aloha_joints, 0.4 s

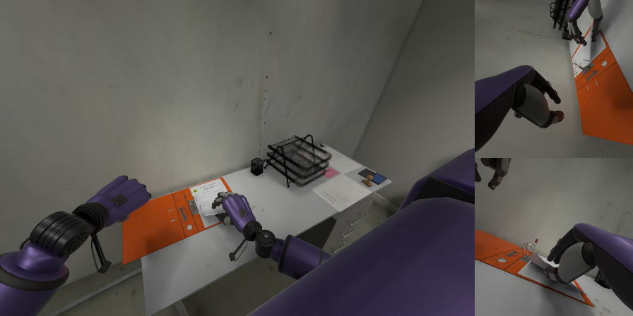R joints -3 30 -30 107 -64 -25 99, 743 -251 62, 73 23 -64, 67 -5 74, 24, tips 27 52 218, 36 99 220, 8 105 219, -21 107 213, -48 112 191. L joints 32 27 -43 119 16 -61 -19, 787 106 245, 68 13 -72, -38 90 -20, 7, tips 26 -47 218, 37 -97 219, 10 -62 126, -16 -58 117, -34 -59 109. Torso joints 552. Camera 118 -41 856, 72 -38 -57, -46 -89 1
[0.567, 0.469, -0.757, 2.075, 0.286, -1.069, -0.336, 0.04, 0.026, -0.047, 0.218, 0.037, -0.097, 0.219, 0.010, -0.062, 0.126, -0.016, -0.058, 0.117, -0.034, -0.059, 0.109, -0.047, 0.517, -0.527, 1.868, -1.114, -0.443, 1.732, 0.14, 0.027, 0.052, 0.218, 0.036, 0.099, 0.220, 0.008, 0.105, 0.219, -0.021, 0.107, 0.213, -0.048, 0.112, 0.191, 0.552]

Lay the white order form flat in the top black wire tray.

[0.567, 0.469, -0.757, 2.074, 0.285, -1.070, -0.336, 0.04, 0.026, -0.047, 0.218, 0.037, -0.097, 0.219, 0.010, -0.063, 0.127, -0.016, -0.058, 0.117, -0.032, -0.059, 0.109, -0.040, 0.575, -0.537, 1.855, -1.218, -0.358, 1.754, 0.05, 0.027, 0.060, 0.218, 0.036, 0.090, 0.219, 0.007, 0.097, 0.219, -0.021, 0.099, 0.213, -0.048, 0.102, 0.191, 0.552]
